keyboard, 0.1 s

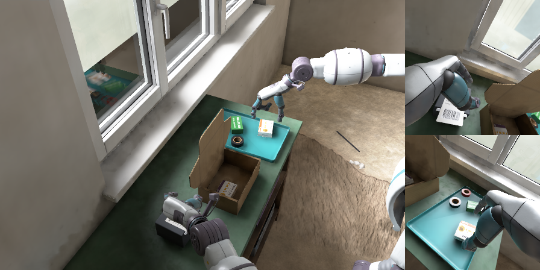R 258 1038 1230, -5 98 -21, -98 0 21, 61, tips 21 2 153, 21 113 155, 9 54 92. L -75 962 742, 16 56 82, 98 -1 -19, 32, tips 22 -22 153, 21 -94 154, 8 -54 93. Camera 1886, -1 68 73, 100 2 0

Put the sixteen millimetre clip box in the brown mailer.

R> d1 w2 x1
